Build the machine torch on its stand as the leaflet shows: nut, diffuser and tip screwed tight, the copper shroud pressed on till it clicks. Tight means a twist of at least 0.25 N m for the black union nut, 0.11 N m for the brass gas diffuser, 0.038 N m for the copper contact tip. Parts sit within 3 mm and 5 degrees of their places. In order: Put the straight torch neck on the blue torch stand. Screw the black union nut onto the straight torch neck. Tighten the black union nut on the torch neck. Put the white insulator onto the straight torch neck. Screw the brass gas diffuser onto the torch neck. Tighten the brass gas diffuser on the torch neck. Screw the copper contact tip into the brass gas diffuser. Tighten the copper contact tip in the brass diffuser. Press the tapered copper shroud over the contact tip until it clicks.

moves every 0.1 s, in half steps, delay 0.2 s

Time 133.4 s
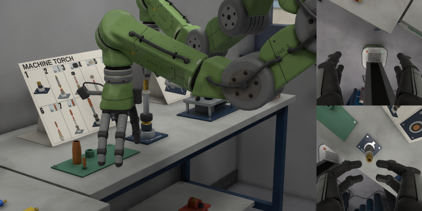C514 R493587685500600500487500599029t518478630i518522630m482522630r482478630e535552626 L479594523500600500520500598126t518574647i518426647m482426647r482574647e545549485

R495442491500478500500t500502500i500498500m500498500r500502500
R488426481500460500500t500503500i500496499m500496499r500504499
R473426465500430500500t500509497i500486494m500486494r500514494
R457442447500406500500t500499500i500499500m500499500r500501500
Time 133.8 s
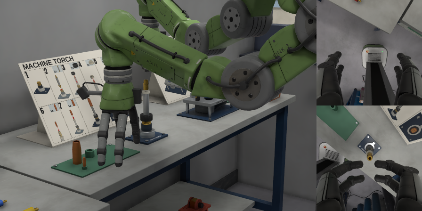C514 R493583685500600500484500599022t518480629i518519629m482519629r482481629e535546626 L479594523500600500520500598126t518574647i518426647m482426647r482574647e545549485

R444470432500392500500t500505498i500492497m500492497r500508497
R437496422500386500500t500496503i500507504m500507504r500493504
R435518419499384499500r500494503
R435532419499384499500
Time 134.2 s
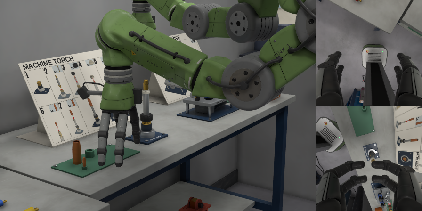C514 R484570675500600500427499569012t518484628i518512627m482512627r482488627e532535620 L479594522500600500520500598126t518574647i518426647m482426647r482574647e544549485

R436542417500386500500
R438548416499386501500
R441552413499384501500
R442556412499384501500
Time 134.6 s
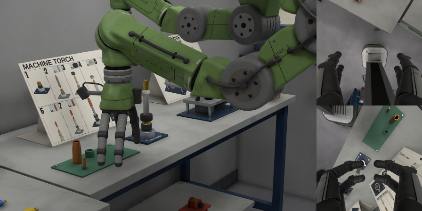C514 R471576658501600500400501491020t518482631i518518630m482518630r482482630e528537611 L479594522500600500520500598126t518574647i518426647m482426647r482574647e545549485

R446560411499386501500
R449562414500386503500
R455566414500386503500
R458570414500384503500
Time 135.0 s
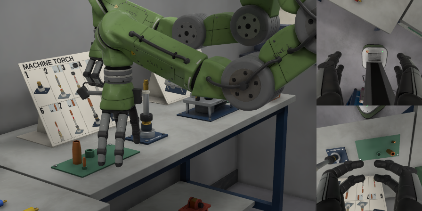C514 R458588639501600500440500420020t518481631i518518630m482518630r482482630e524541604 L479594522500600500520500598126t518574647i518426647m482426647r482574647e545549485

R465572416500386503500
R470574422500386503500
R477578427500386503500
R481580434500390503500
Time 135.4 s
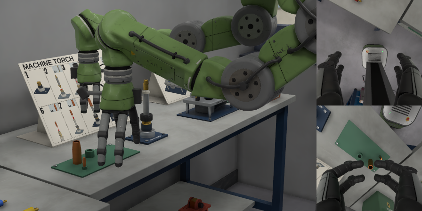C514 R449603622501600500520500402020t518481631i518518630m482518630r482482630e522545596 L479594522500600500520500598126t518574647i518426647m482426647r482574647e545549485

R487580447501408501500
R491572463501430501500
R497558479499458501500
R499540490500482503500
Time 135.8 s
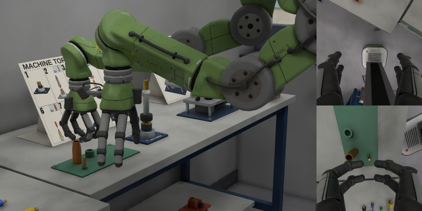C514 R445620608501600500582500443020t518482631i518518630m482518630r482482630e520549591 L479594522500600500520500598126t518574647i518426647m482426647r482574647e545549485

R501520499500496503500
hold
hold
hold
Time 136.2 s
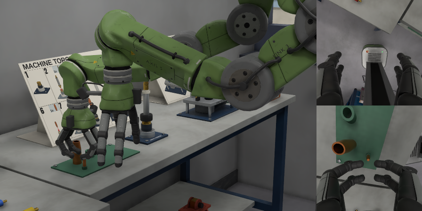C514 R444630604501600500592500461020t518482631i518518630m482518630r482482630e518551590 L479594522500600500520500598126t518574647i518426647m482426647r482574647e545549485

hold
hold
R501498501
R503498503
hold
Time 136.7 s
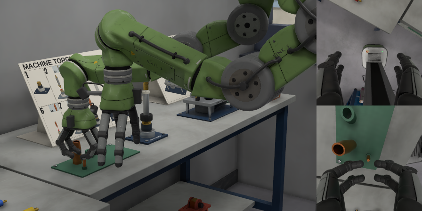C514 R444629605500600500592500461020t518482631i518518630m482518630r482482630e519551590 L479594522500600500520500598126t518574647i518426647m482426647r482574647e545549485

hold
hold
R501506499
R501516499
R501522499
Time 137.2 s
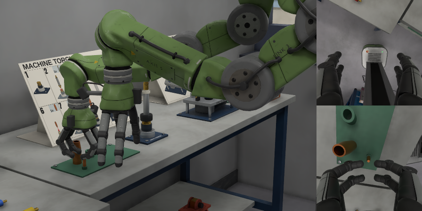C514 R444629605500600500592500461020t518482631i518518630m482518630r482482630e519551590 L479594522500600500520500598126t518574647i518426647m482426647r482574647e545549485

R500524500
R500524500
R503522500
R503512500
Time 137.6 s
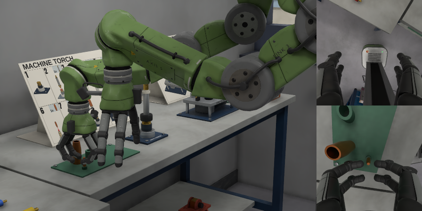C514 R444634605500600500592500461020t518482631i518518630m482518630r482482630e517552590 L479594522500600500520500598126t518574647i518426647m482426647r482574647e545549485

hold
hold
R501498499t500504499i500498500m500498500r500502500
Rt500507499i500495500m500495500r500505500
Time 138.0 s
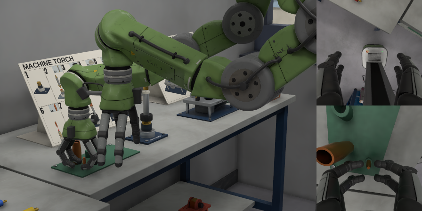C514 R444637605500600500592500461020t518482631i518518630m482518630r482482630e517552590 L479594522500600500520500598126t518574647i518426647m482426647r482574647e545549485

Rt500506500
R501498499i500495500m500495500r500505500
Rt500502500i500495500m500495500r500505500
Rt500502500i500495500m500495500r500505500
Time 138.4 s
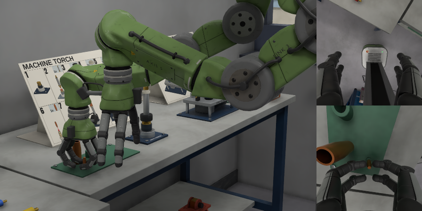C514 R444637605500600500592500461010t518488630i518514630m482514630r482486630e517552590 L479594522500600500520500598126t518574647i518426647m482426647r482574647e545549485

Rt500498500i500501500m500495500r500505500
Ri500501500m500495500r500505500
Rm500495500r500505500
Rt500503498i500495498m500498498r500502498
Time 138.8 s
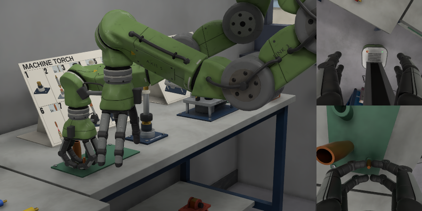C514 R444637605500600500592500461009t518487631i518512631m482508630r482492630e517552590 L479594522500600500520500598126t518574647i518426647m482426647r482574647e545549485

Rt500508496i500489494m500492494r500508494
Rt500511494i500484490m500487490r500513490
Ri500485491m500487491r500513491
Rt500510495r500513492
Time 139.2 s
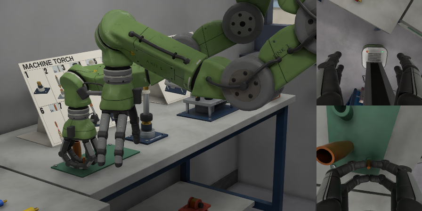C514 R444637605500600500592500461005t518489630i518510630m482506629r482494629e517552590 L479594522500600500520500598126t518574647i518426647m482426647r482574647e545549485

hold
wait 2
R503484500
R503468500
R508446509500498500500
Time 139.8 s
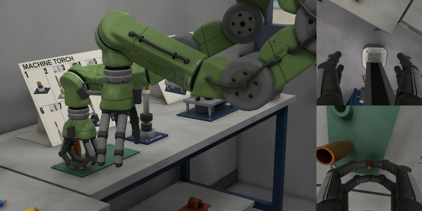C514 R444637605500600500592500461004t518490630i518510630m482506629r482494629e517552590 L479594522500600500520500598126t518574647i518426647m482426647r482574647e545549485

R516430521500494500500
R532416544500480500500
R546412566500468500500
R557414584500458497500
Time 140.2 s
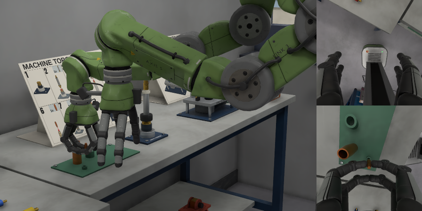C514 R446625608499600500593501464004t518490630i518510630m482506629r482494629e520551591 L479594522500600500520500598126t518574647i518426647m482426647r482574647e545549485

R563420591500454497500
R566426597500454497500
R568430603500454497500
R570434604500454497500
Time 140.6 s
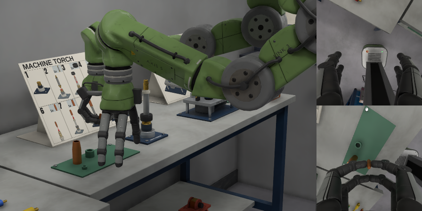C514 R458608626499600500600501493004t518490630i518510630m482506629r482494629e529547595 L479594522500600500520500598126t518574647i518426647m482426647r482574647e545549485

R571436606500454497500
R573440607501454499500
R572444610501454499500
R572450610501454499500
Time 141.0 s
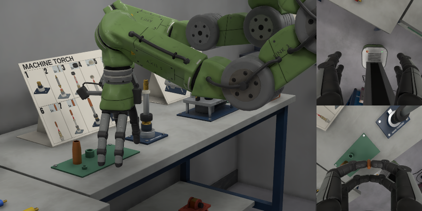C514 R470596645499600500598501521004t518490630i518510630m482506629r482494629e534540602 L479594522500600500520500598126t518574647i518426647m482426647r482574647e545549485

R571456608501456499500
R562470595501464499500e507456550 Le499502501
R550482579501472499500e503472545
R534496553501484499500e503496533
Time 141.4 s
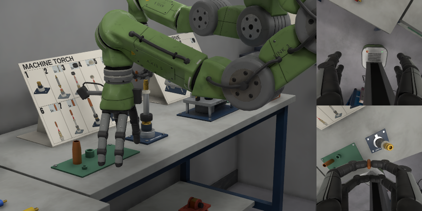C514 R486585671499600500584501555004t518490630i518510630m482506629r482494629e537532612 L479594522500600500520500598126t518574647i518426647m482426647r482574647e545549485

R521508529501494499500e500510518
R509506510e501506507
Re500502503
hold
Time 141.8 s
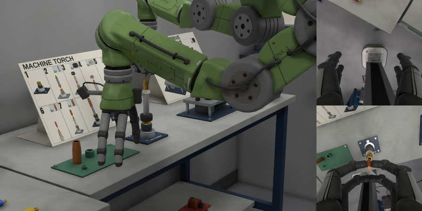C514 R491585681500600500578500563004t518490630i518510630m482506629r482494629e538529620 L479594523500600500520500598126t518574647i518426647m482426647r482574647e544550485

hold
hold
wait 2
R502498496
hold
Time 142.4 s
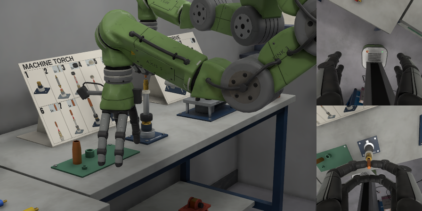C514 R492585681500600500578500563004t518490630i518510630m482506629r482494629e538529620 L479594523500600500520500598126t518574647i518426647m482426647r482574647e544550485

hold
hold
R503502497
R503506497
R502508496
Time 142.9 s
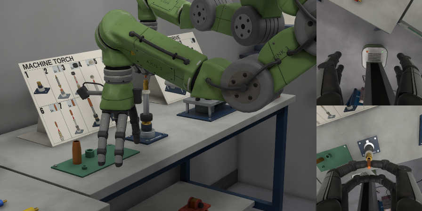C514 R492585681500600500578500563004t518490630i518510630m482506629r482494629e538529619 L479594522500600500520500598126t518574647i518426647m482426647r482574647e544550485

R502506496
R502508496
R500508497
hold
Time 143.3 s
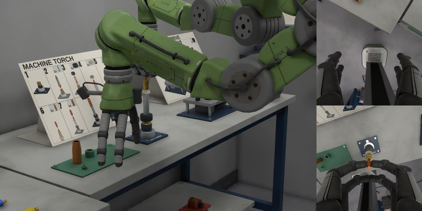C514 R492587681500600500578500563004t518490630i518510630m482506629r482494629e538530619 L479594523500600500520500598126t518574647i518426647m482426647r482574647e544550485

hold
R497500494499528501500
R493500493499560501500
R488500492500590500500
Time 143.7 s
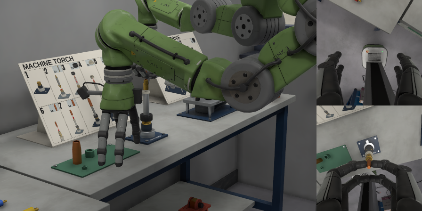C514 R492588681500600500578500563004t518490630i518510630m482506629r482494629e538531619 L479594523500600500520500598126t518574647i518426647m482426647r482574647e544550485

R483500493500610500500
R482500498500622500500
R483500502500624500500
R484500506500624500500
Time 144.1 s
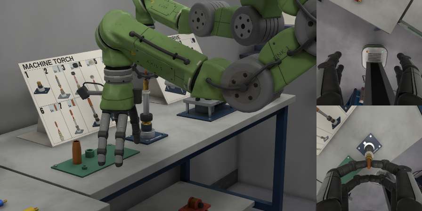C514 R489588680500600500600500509004t518490630i518510630m482506629r482494629e536534620 L479594522500600500520500598126t518574647i518426647m482426647r482574647e544550485

R487500509500624500500
R489500512500624500500
R494500514500622500500
R498500515501622501500
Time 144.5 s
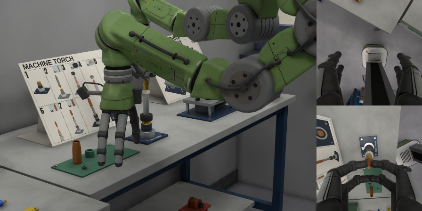C514 R486588681500600500577500436004t518490630i518510630m482506629r482494629e533537622 L479594522500600500520500598126t518574647i518426647m482426647r482574647e544550485

R501500516501622501500
R505500514500624500500
R509500513500624500500
R514500512500624500500
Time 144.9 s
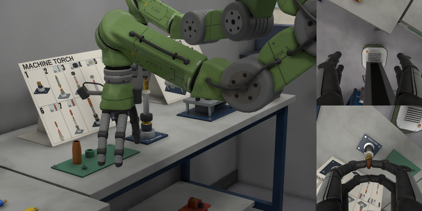C514 R484588685500600500487500401004t518490630i518510630m482506629r482494629e531540625 L479594523500600500520500598126t518574647i518426647m482426647r482574647e544550485

R517500509500622500500
R518500505500622500500
R520498501501624499500
R521498497500624500500e510512496
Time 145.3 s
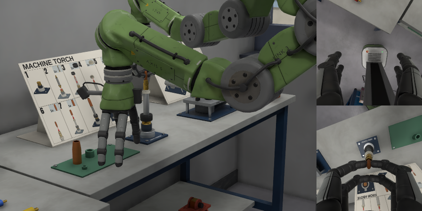C514 R486588688500600499415500447004t518490630i518510630m482506629r482494629e531543628 L479594523500600500520500598126t518574647i518426647m482426647r482574647e544550485

R520498493500624500500
R519498488500624500500
R516498485501620499500
R512498484500608500500
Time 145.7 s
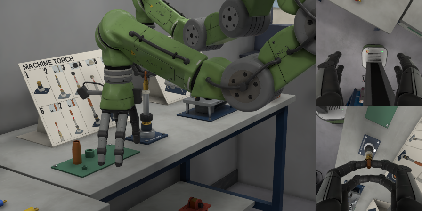C514 R490588689500600499406500533004t518490630i518510630m482506629r482494629e533545628 L479594523500600500520500598126t518574647i518426647m482426647r482574647e544550485

R508498485500588500500
R505498490500552500500
R502498493500520500500
hold
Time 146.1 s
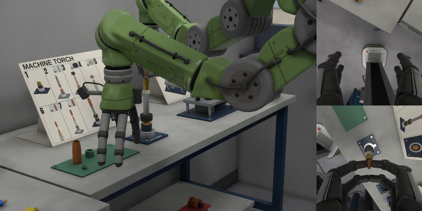C514 R493588687499600500450500587004t518490630i518510630m482506629r482494629e535550626 L479594523500600500520500598126t518574647i518426647m482426647r482574647e544550485

hold
R500498497500496500500t500507496i500488494m500490494r500510494
R500498497500490500500t500502498i500496498m500496498r500504498
R500498500500476500500t500499500i500501500m500501500r500499500
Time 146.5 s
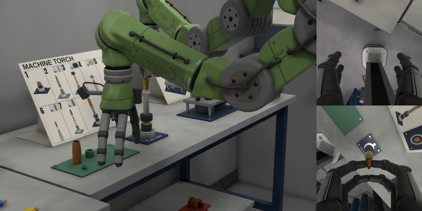C514 R493588686499600500465500594004t518490630i518510630m482506629r482494629e535550626 L479594523500600500520500598126t518574647i518426647m482426647r482574647e544550485

R497500503500458500500i500501500
R495498507500426500500t500498500i500501500m500502500r500498500
R491498511501398499500t500497500i500502500m500502500r500498500
R488496511501384499500t500494500i500505499m500507500r500493500
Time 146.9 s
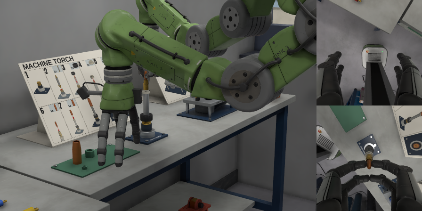C514 R492589687499600500450500586007t518489630i518512631m482507630r482493630e535549627 L479594522500600500520500598126t518574647i518426647m482426647r482574647e544550485

R486498505500382500500m500508500r500492500
R484496501501382501500t500498500i500503500m500507501r500493501
R485496498501382501500
R485496495501384501500
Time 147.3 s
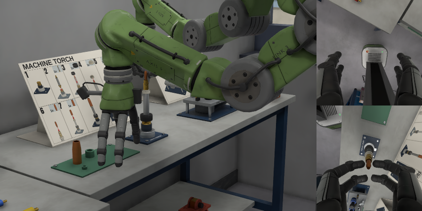C514 R490589689500600500403501525017t518483630i518516630m482513630r482487629e533545628 L479594523500600500520500598126t518574647i518426647m482426647r482574647e544550485

R486498491500384500500
R487498485500382500500
R490498482500382500500
R493498480500382500500
